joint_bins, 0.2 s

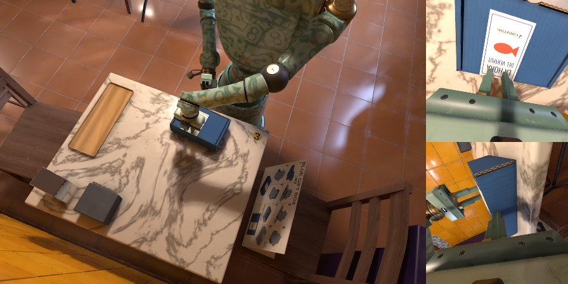R joints -21 11 -28 115 -39 -16 -40, 370 -75 807, 90 34 -28, -29 -1 -96, 0. L joints 86 -12 -111 48 118 -81 85, 515 -69 828, 0 0 -100, -2 100 0, 21. Torso joints 327. Base. Camera 954 165 1857, -39 -11 -92, -45 89 8

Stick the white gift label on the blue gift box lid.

132 129 128 126 132 126 129 0 130 132 126 142 125 131 137 48 128 128 128 128
